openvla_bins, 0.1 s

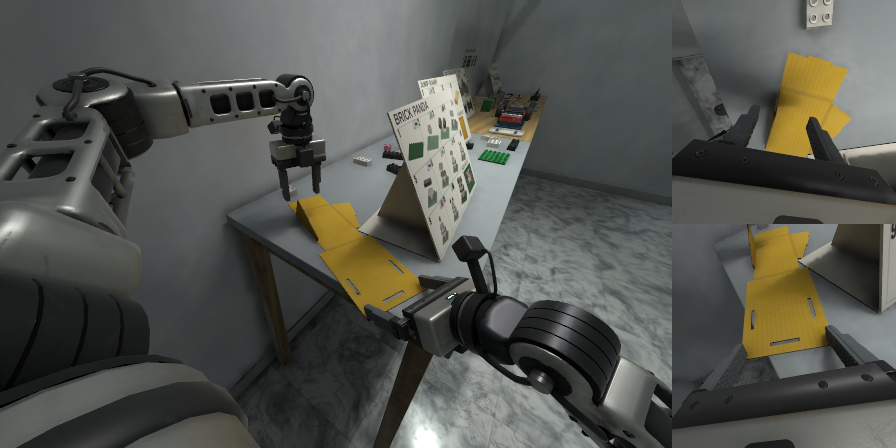R 107 119 397, -42 6 91, 86 -30 42, 110. L -82 -78 576, -1 82 58, 86 -29 42, 66. Base. Head 38 36. Camera 345, 0 -81 -58

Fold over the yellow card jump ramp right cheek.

128 128 128 128 128 128 255 143 124 140 127 133 133 246 128 128 128 128 128
